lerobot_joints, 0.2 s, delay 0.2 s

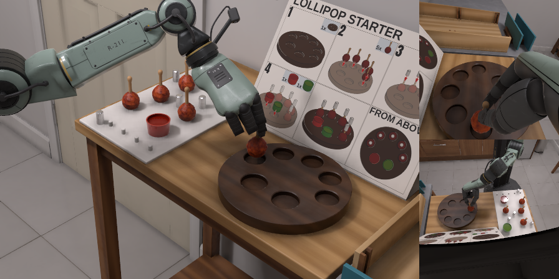R joints 51 29 85 -33 -84 84, 436 -603 941, 32 -28 -90, -67 -74 0, 0, tips 20 45 149, 22 67 150, 8 54 78, -13 51 69. Torso joints 660. Camera -548 -942 1602, 76 34 -56, 42 -91 2
{"j1.pos": 51.0, "j2.pos": 29.2, "j3.pos": 84.6, "j4.pos": -32.7, "j5.pos": -84.2, "j6.pos": 84.1, "grip.pos": 0, "thumb_x.pos": 19.6, "thumb_y.pos": 45.2, "thumb_z.pos": 148.6, "index_x.pos": 21.8, "index_y.pos": 67.3, "index_z.pos": 150.3, "middle_x.pos": 8.4, "middle_y.pos": 53.8, "middle_z.pos": 77.9, "ring_x.pos": -13.5, "ring_y.pos": 50.6, "ring_z.pos": 68.9, "t1.pos": 660.1}

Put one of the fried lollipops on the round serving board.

{"j1.pos": 51.0, "j2.pos": 28.3, "j3.pos": 83.4, "j4.pos": -32.8, "j5.pos": -82.4, "j6.pos": 85.2, "grip.pos": 0, "thumb_x.pos": 20.5, "thumb_y.pos": 51.9, "thumb_z.pos": 146.8, "index_x.pos": 22.8, "index_y.pos": 60.9, "index_z.pos": 148.3, "middle_x.pos": 8.4, "middle_y.pos": 53.2, "middle_z.pos": 78.4, "ring_x.pos": -13.5, "ring_y.pos": 50.3, "ring_z.pos": 69.4, "t1.pos": 660.1}
